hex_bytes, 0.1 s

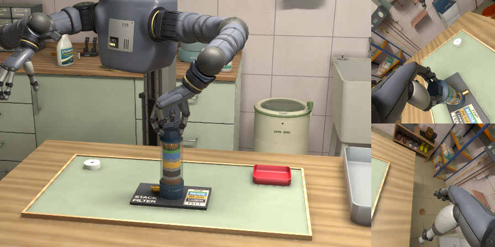R -509 451 1605, 0 100 0, -58 0 -81, 96, tips 15 -12 123, 21 106 124, 4 106 125, -13 107 122, -28 104 102. L -38 486 1352, 0 100 0, 99 0 -12, 29, tips 14 -24 124, 25 -68 125, 6 -69 125, -9 -40 61, -21 -40 55. Base. Camera 693, 0 33 95, 100 0 0

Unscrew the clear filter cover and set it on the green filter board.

8008008008008008000008008008008008008008008008008008008008008008007FC8028087F27FE640D9B8008008008008008008008008008017FA7EF7FB8037F3800800800
